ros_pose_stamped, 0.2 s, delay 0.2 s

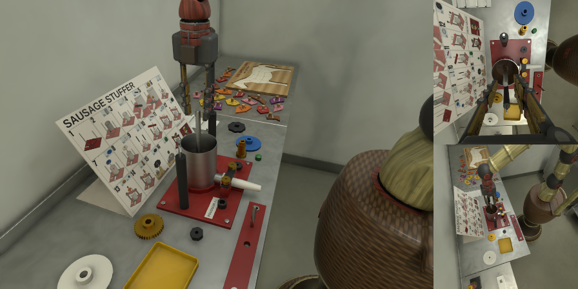R 546 163 259, -1 0 -100, -96 -28 1, 41. Camera 185 618 560, 45 -68 -58, -83 -56 2
pose: {position: {x: 0.5463, y: 0.1626, z: 0.2588}, orientation: {x: 0.800, y: -0.600, z: -0.005, w: 0.001}}
gripper: {position: 0.0410}

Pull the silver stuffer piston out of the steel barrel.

pose: {position: {x: 0.5469, y: 0.1627, z: 0.2253}, orientation: {x: 0.800, y: -0.600, z: -0.002, w: 0.004}}
